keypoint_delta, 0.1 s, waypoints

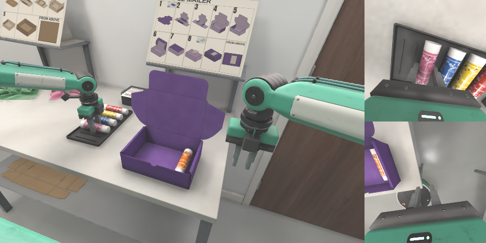R 186 357 355, 1 100 0, 95 -1 -30, 24. L -348 498 667, 1 100 1, 16 -1 99, 36. Base. Camera 521, 4 55 83, 100 -7 0

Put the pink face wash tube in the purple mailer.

R500500500500500500500500500 L500500500495500464506500535 B500500500
